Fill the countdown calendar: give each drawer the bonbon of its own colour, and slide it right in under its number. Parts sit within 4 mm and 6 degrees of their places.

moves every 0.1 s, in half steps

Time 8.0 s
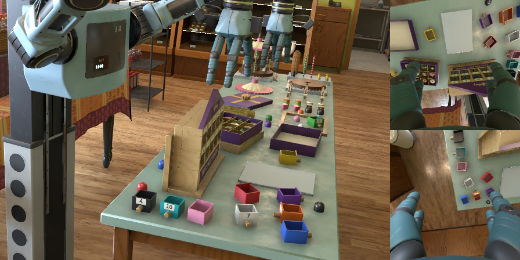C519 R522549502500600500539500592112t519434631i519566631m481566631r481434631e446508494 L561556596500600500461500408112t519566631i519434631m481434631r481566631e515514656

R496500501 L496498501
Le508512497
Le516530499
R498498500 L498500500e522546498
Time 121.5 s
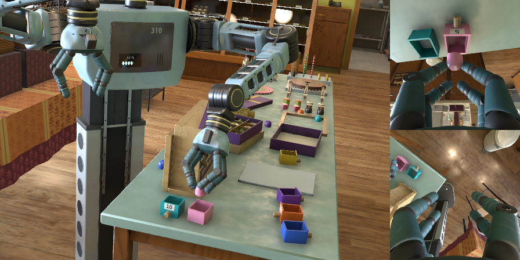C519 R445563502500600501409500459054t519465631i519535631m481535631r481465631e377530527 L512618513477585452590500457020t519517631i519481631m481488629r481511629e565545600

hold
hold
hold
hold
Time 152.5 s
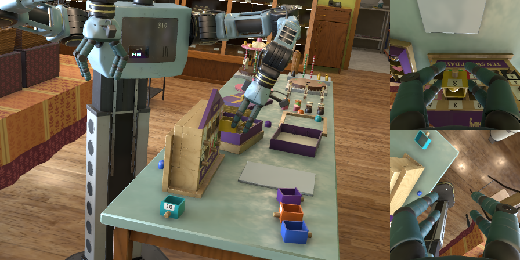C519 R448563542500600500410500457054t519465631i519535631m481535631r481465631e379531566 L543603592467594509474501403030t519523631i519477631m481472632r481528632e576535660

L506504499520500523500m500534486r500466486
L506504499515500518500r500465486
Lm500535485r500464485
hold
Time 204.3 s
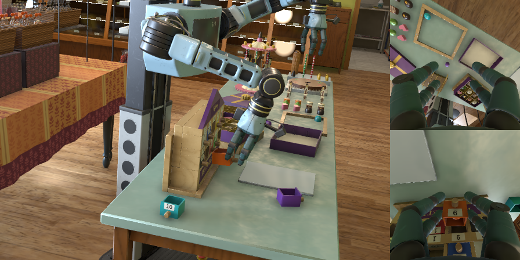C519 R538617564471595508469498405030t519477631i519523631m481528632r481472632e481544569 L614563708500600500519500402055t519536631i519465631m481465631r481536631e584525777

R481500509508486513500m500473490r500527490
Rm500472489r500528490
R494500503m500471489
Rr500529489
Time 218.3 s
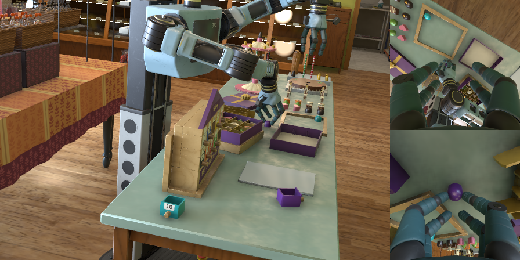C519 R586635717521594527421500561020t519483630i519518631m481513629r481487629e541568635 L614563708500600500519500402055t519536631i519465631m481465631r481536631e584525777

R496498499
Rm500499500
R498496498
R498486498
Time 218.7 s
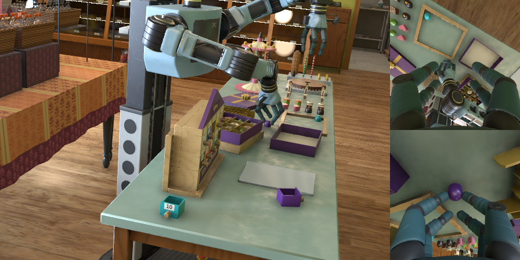C519 R586634717521594527421500561019t519483631i519518631m481511629r481489629e541568635 L614563708500600500519500402055t519536631i519465631m481465631r481536631e584525777

R498472498
R497448492500494500500
R496430478500488500500
R495424442500478500500
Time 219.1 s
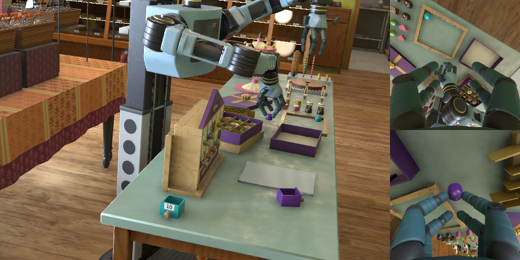C519 R586625715520594528418500557019t519483631i519518631m481511629r481489629e542564632 L614563708500600500519500402055t519536631i519465631m481465631r481536631e584525777

R490430402500466500500
R489450368500454500500
R488468350500446500500
R489484342500442502500
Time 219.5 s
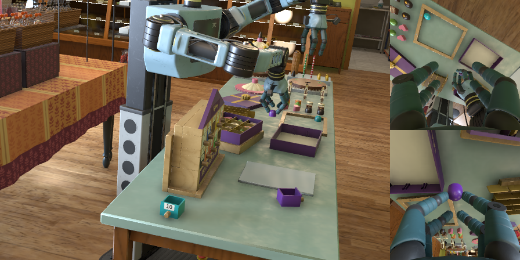C519 R584617693512594532406501533019t519483631i519518631m481511629r481489629e538560613 L614563708500600500519500402055t519536631i519465631m481465631r481536631e584525777

R489494342500438502500
R487498342500434502500
R485500342500430500500
R481500343498428500500
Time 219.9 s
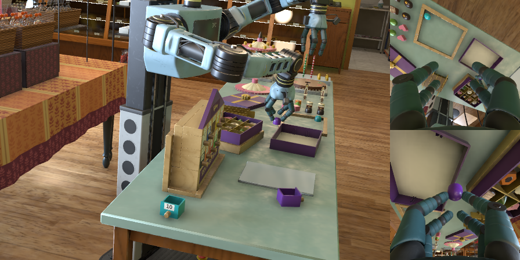C519 R582616665499594534400501494019t519483631i519518631m481511629r481489629e528561595 L614563708500600500519500402055t519536631i519465631m481465631r481536631e584525777

R475500346498426502500
R469500347498426502500
R465500348500426502500
R459502349500426500500
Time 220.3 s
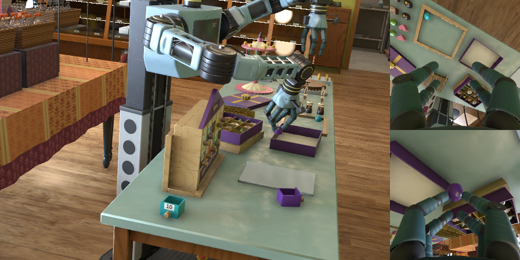C519 R577616639484594530412501452019t519483631i519518631m481511629r481489629e519560586 L614563708500600500519500402055t519536631i519465631m481465631r481536631e584525777

R454500352500428500500
R446500353498428500500
R440500354498430502500
R438500354498432502500e448482468
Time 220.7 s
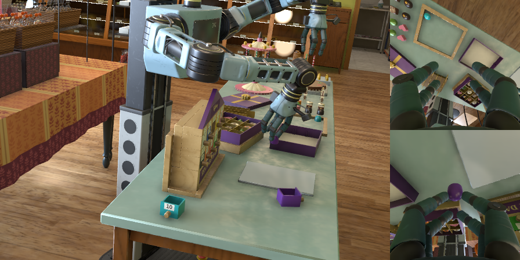C519 R568616613473594521440501420019t519483631i519518631m481511629r481489629e510559579 L614563708500600500519500402055t519536631i519465631m481465631r481536631e584525777

R436500354498436502500e449480470
R436500354498440502500
R436502358498446500500
R441504372498454500500
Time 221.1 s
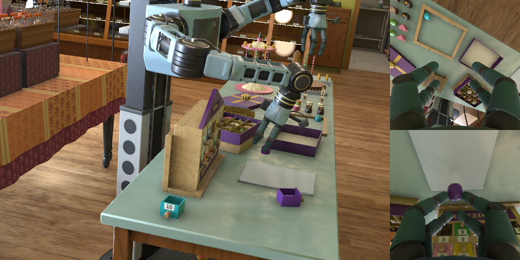C519 R557616588468594510472501404019t519483631i519518631m481511629r481489629e500556574 L614563708500600500519500402055t519536631i519465631m481465631r481536631e584525777

R448504393498464500500
R463510425498476502500
R478514453498484502500
R488512478
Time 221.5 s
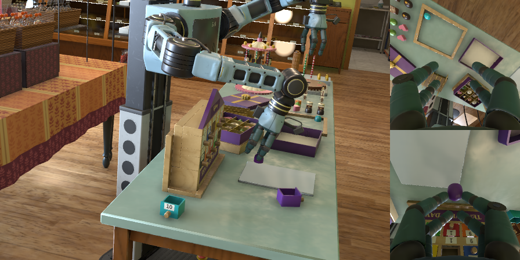C519 R551618575466594505486500401019t519483631i519518631m481511629r481489629e494555572 L614563708500600500519500402055t519536631i519465631m481465631r481536631e584525777

hold
hold
R498500500
hold
B500499501
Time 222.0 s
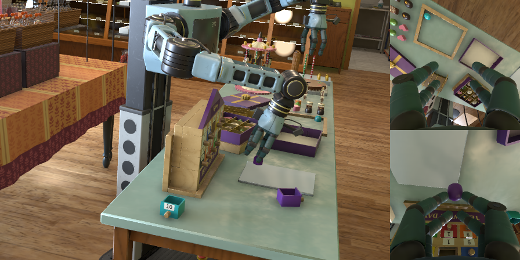C519 R551619574466594505487500401019t519483631i519518631m481511629r481489629e494555572 L614563708500600500519500402055t519536631i519465631m481465631r481536631e584525777

B501493505
B503481513
B505468523
B507456532
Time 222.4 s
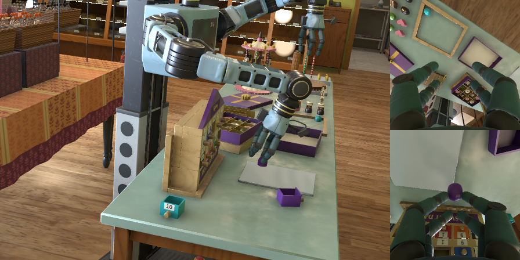C519 R554618569466594502492499400019t519483631i519518631m481511629r481489629e496555565 L610563706500600499524499403055t519536631i519465631m481465631r481536631e579525773

B508448537
B509443540
B510443541
B509446540
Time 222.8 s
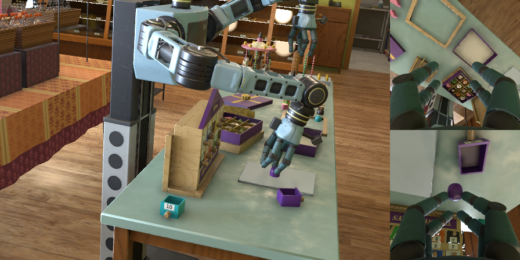C519 R561619553466594499504500400019t519483631i519518631m481511629r481489629e505555544 L600562696500600500536500407055t519536631i519465631m481465631r481536631e562525761

B508452535
B506461528
B504473520
B502486510
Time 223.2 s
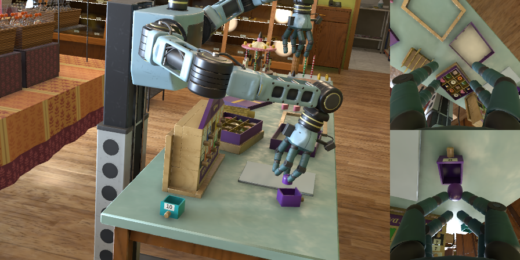C519 R567619544466594496511500401019t519483631i519518631m481511629r481489629e512555529 L595562689500600500543500410055t519536631i519465631m481465631r481536631e550525750

hold
hold
hold
hold
